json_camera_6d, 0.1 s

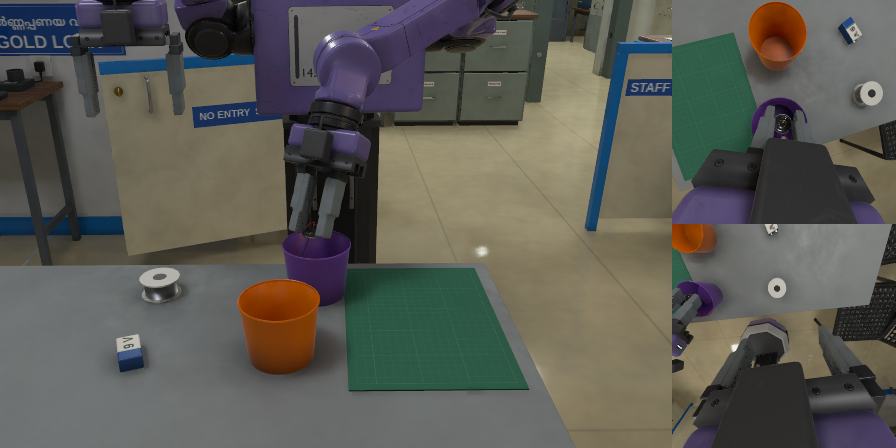R -249 -149 777, 0 91 41, -100 4 -8, 94. L -31 2 792, -21 98 -4, -90 -18 39, 27. Camera 428, 0 -91 -41
{"right": {"position": [-0.249, -0.149, 0.777], "rotation": [0.093, 0.405, -0.909, -0.996, 0.039, -0.084], "gripper": 0.094}, "left": {"position": [-0.031, 0.002, 0.792], "rotation": [-0.373, -0.121, -0.920, -0.903, -0.182, 0.390], "gripper": 0.027}}

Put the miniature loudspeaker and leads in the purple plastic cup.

{"right": {"position": [-0.249, -0.148, 0.777], "rotation": [0.093, 0.406, -0.909, -0.996, 0.039, -0.084], "gripper": 0.094}, "left": {"position": [-0.028, 0.032, 0.811], "rotation": [-0.304, 0.059, -0.951, -0.946, -0.135, 0.294], "gripper": 0.021}}
